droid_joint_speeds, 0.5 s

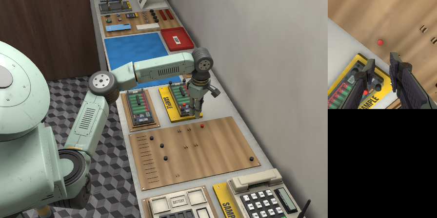R joints -62 110 88 73 71 98 44, 770 234 908, -1 0 -100, -84 -55 1, 26. Torso joints 551. Base. Camera 286 -618 1783, 28 69 -67, 93 -37 0

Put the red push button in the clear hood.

[0.10, -0.06, 0.07, -0.02, 0.05, -0.07, -0.18, 0.78, 0.000, 0.000, 0.000, 0.000]
